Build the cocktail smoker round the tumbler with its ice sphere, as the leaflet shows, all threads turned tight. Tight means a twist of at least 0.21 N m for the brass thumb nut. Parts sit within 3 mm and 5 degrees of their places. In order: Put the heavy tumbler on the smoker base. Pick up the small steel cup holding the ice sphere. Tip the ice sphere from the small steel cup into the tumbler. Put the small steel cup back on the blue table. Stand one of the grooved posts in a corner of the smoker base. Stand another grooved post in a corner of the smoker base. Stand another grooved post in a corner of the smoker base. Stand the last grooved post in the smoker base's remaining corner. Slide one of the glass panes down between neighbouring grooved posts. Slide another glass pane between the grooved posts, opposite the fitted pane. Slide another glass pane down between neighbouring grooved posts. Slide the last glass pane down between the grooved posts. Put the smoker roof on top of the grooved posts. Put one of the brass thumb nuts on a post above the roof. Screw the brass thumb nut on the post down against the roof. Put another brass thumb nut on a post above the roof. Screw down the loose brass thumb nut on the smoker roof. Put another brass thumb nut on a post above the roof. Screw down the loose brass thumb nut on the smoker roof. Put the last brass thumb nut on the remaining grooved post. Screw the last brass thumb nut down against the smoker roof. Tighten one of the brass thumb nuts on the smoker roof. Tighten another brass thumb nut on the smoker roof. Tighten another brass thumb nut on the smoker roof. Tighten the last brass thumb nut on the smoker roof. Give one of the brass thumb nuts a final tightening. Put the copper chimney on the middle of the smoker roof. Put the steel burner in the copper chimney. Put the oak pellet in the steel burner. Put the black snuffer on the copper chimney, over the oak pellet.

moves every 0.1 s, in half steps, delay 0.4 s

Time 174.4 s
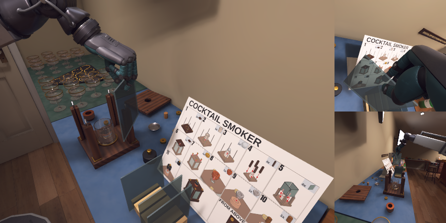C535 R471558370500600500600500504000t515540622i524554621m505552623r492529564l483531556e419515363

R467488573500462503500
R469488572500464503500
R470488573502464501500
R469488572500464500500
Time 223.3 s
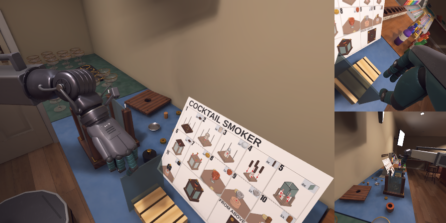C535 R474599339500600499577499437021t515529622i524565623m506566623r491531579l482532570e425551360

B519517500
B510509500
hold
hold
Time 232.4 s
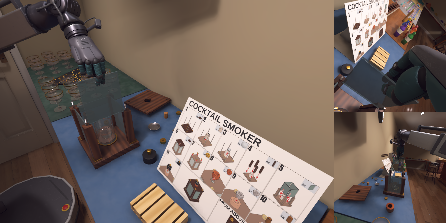C535 R446568392497600499566502425000t515540622i523553621m506553622r493529564l483531556e402524412

R500500503
hold
hold
R500514503
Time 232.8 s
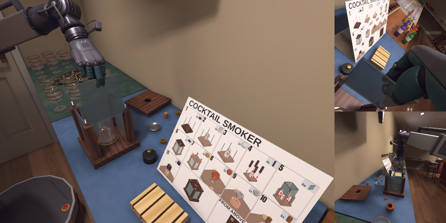C535 R446570392497600499566502425000t515540622i523553621m506553622r493529564l483531556e402526412

R500532503
R500544503
R499552502
R500564500501502498500
R500576500
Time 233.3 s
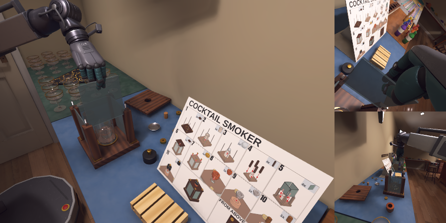C535 R446573392497600499566501425000t515540622i523553621m506553622r493529564l483531556e402529412

R502580501
R502576501502500501500
R499566502
R499552502501500498500
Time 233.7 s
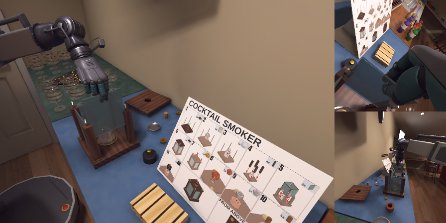C535 R446588391498600500565502424000t515540622i523553621m506553622r493529564l483531556e401541412

R500538503
R500526503
R500516503
R500512503
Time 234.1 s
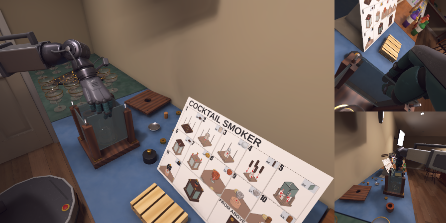C535 R446603391498600501565502424000t515540622i523553621m506553622r493529564l483531556e401553411

R500506503
hold
hold
Rt500515493i500496498m499493496r500500499
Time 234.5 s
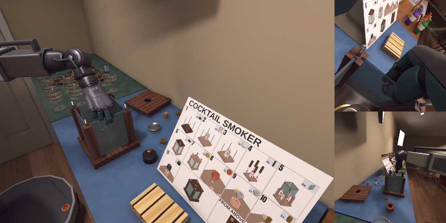C535 R446608391498600501565502424000t515540622i523553621m506553622r493529564l483531556e401557411

Rt501500500i500501500m500501500r500500499l500500499
Rt500499500r499500500l500500499
Rr499500500l500500501
R500502503t500500499i500501500m500501499r500500501l500500501
Rt500500499r501500500
Rt500496499i500505501m500506500r501500500
Rt500492500i500509502m500509501r500500503l500499505
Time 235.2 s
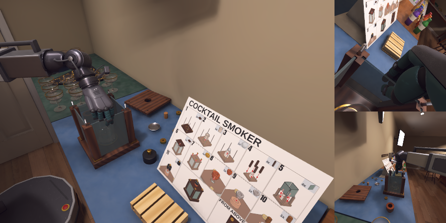C535 R446608391498600501565502424002t515538622i523555621m506554623r492529564l483531555e401557411

Rt500491500i500510501m500510501r499501510l500500509
Rt500494501i501506501l500501510
Ri501503500r499501506l500501505
Rr499501503l500500502
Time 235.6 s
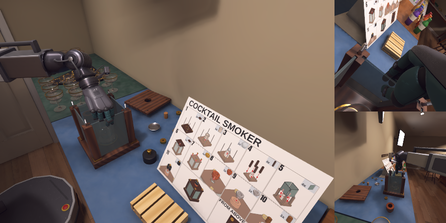C535 R446608391498600501565502424010t515534621i523559622m506559622r493529565l483531557e401558411

Rt500501500r499501503l500501502
Rt500501500
Rr500501503l500501502
Rl500500504
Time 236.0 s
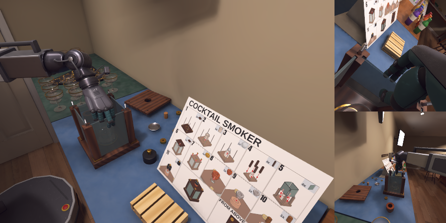C535 R446608391498600501565502424023t515528622i524566623m506566623r492530574l482531565e401558411

hold
R500488503t500497500i500503500m500503500l500500503
R500466503t500493500i500507500m500507500
R502444504t500490500i500510500m500510500
R502426507t500489500i500511500m500511500
R507418520t500488500i500511500m500511500
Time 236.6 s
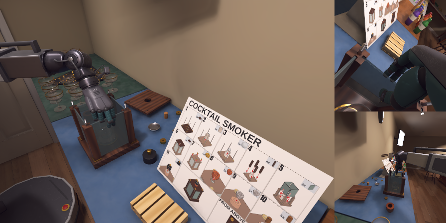C535 R446608391498600501565502424022t515529622i524566623m506566623r491531579l482532570e401557411

R516420542500498500500t500488500i500511500m500511500
R526444565500496500500t500488500i500511500m500511500
R536476585500496500500t500488500i500511499m500512500
R539506592500496500500t500488500i500511498m500512500
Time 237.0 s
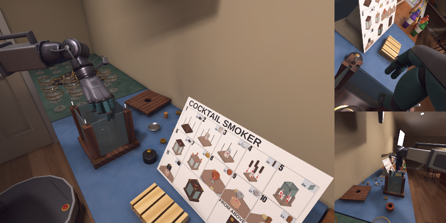C535 R446594392498600501565502424044t515519622i524577623m506577623r491531579l482532570e401544412

R537524593500496500500t500488500i500511498m500512500
R536532592498494499500t500491500i500508498m500509500
R539532592
R539532592501496498500
